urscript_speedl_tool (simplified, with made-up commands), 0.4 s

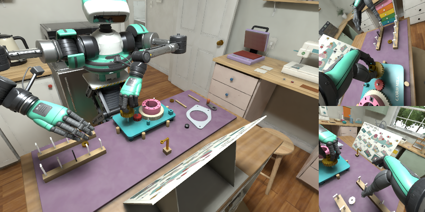R -253 381 412, 36 89 29, 87 -21 -44, 96, tips 15 -12 123, 21 104 125, 4 106 126, -13 106 122, -27 101 104. L -121 421 586, -5 100 -1, 29 2 96, 17, tips 15 -32 124, 23 -64 126, 6 -63 125, -10 -43 56, -22 -42 51. Base. Camera 558, 2 57 82, 100 -4 0

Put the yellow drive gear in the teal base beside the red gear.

right: speedl(in_tool([0.000, 0.000, 0.000, 0.00, 0.00, 0.00]), a=5)
right: rq_move(0)
right: set_thumb([0.000, 0.000, 0.000])
right: set_index([0.000, 0.000, 0.000])
right: set_middle([0.000, 0.000, 0.000])
right: set_ring([0.000, 0.000, 0.000])
right: set_little([0.000, 0.000, 0.000])
left: speedl(in_tool([-0.001, 0.001, 0.013, 0.00, 0.00, 0.00]), a=5)
left: rq_move(250)
left: set_thumb([0.000, 0.000, 0.000])
left: set_index([0.001, 0.003, 0.001])
left: set_middle([0.000, 0.000, 0.000])
left: set_ring([0.000, 0.000, 0.000])
left: set_little([0.000, 0.000, 0.000])
set_base([0.000, 0.000, 0.000])
